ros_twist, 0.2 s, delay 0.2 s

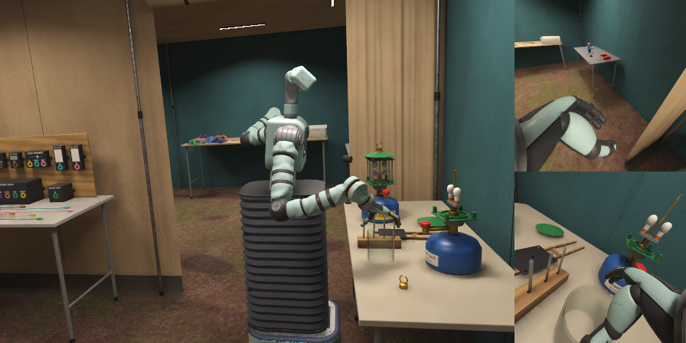R 388 -379 135, -2 33 -94, 100 6 0, 81, tips 13 -23 96, 18 102 96, 3 103 97. L -4 621 388, 65 -19 -74, -8 -98 19, 30, tips 13 -18 104, 18 -61 105, 3 -60 105. Base. Camera 244 -1858 638, -20 96 -18, 98 19 -7

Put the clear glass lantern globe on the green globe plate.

right_twist: {linear: {x: -0.003, y: -0.004, z: -0.063}, angular: {x: -0.04, y: 0.02, z: 0.00}}
right_gripper: {position: 0.081}
right_thumb: {thumb_x: 0.000, thumb_y: 0.000, thumb_z: 0.000}
right_index: {index_x: 0.000, index_y: 0.000, index_z: 0.000}
right_middle: {middle_x: 0.000, middle_y: 0.000, middle_z: 0.000}
left_twist: {linear: {x: 0.000, y: 0.000, z: 0.000}, angular: {x: 0.00, y: 0.00, z: 0.00}}
left_gripper: {position: 0.030}
left_thumb: {thumb_x: 0.000, thumb_y: 0.000, thumb_z: 0.000}
left_index: {index_x: 0.000, index_y: 0.000, index_z: 0.000}
left_middle: {middle_x: 0.000, middle_y: 0.000, middle_z: 0.000}
cmd_vel: {linear: {x: 0.000, y: 0.000}, angular: {z: 0.00}}
